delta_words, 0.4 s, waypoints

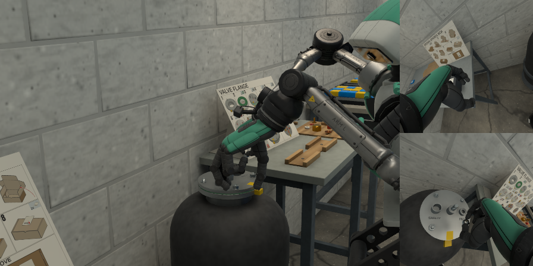R 134 456 1418, 0 100 0, -48 0 88, 4, tips 18 32 107, 19 60 108, 7 44 66, -10 42 59, -22 40 54. L 73 333 867, 0 100 0, 98 0 -19, 44, tips 15 -17 125, 24 -76 125, 6 -77 125, -10 -40 66, -22 -39 60. Base. Camera 567, -1 26 97, 100 3 0

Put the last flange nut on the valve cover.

R left 4 down 1 near 1 tipaway 0 close 3t500502499i500497499m500501500r500500500l501500499 L left 4 down 2 near 2 tipaway 0 close 1t500500500r500500500l500500499 B553533519
